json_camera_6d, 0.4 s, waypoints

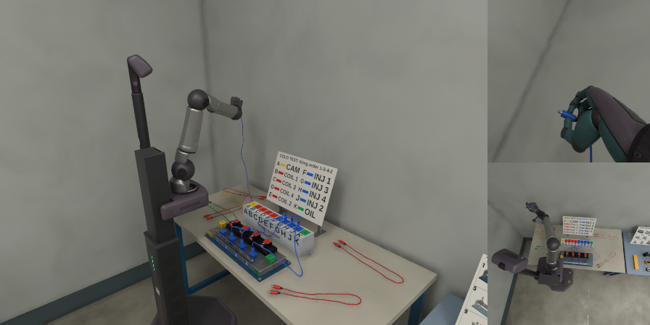R -75 -354 1921, -15 18 97, 15 -97 20, 2, tips 18 35 105, 19 58 108, 7 45 62, -10 43 56, -22 42 50. Base. Camera 903, -4 -95 -32
{"arm": {"position": [-0.075, -0.354, 1.921], "rotation": [-0.976, -0.181, -0.121, 0.155, -0.967, 0.201], "gripper": 0.002, "thumb": [0.018, 0.035, 0.105], "index": [0.019, 0.058, 0.108], "middle": [0.007, 0.045, 0.062], "ring": [-0.010, 0.043, 0.056], "little": [-0.022, 0.042, 0.050]}, "base": [0.000, 0.000, 0.000]}

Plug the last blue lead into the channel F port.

{"arm": {"position": [-0.101, -0.446, 1.866], "rotation": [-0.894, 0.105, -0.435, -0.167, -0.980, 0.105], "gripper": 0.000, "thumb": [0.019, 0.042, 0.102], "index": [0.020, 0.050, 0.104], "middle": [0.007, 0.045, 0.062], "ring": [-0.010, 0.043, 0.055], "little": [-0.022, 0.042, 0.050]}, "base": [0.000, 0.000, 0.000]}
